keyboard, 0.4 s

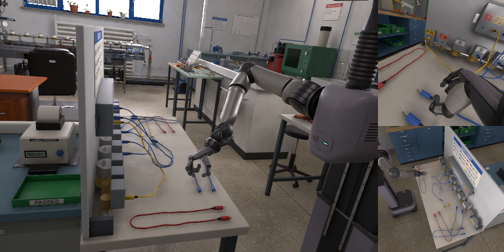R 82 465 813, 6 85 -52, -99 -1 -13, 12, tips 14 22 91, 14 57 92, 5 37 62, -8 34 55. Base. Camera 1352, 3 32 95, 99 -10 0

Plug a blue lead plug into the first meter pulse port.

> d1 f23 s17 q1
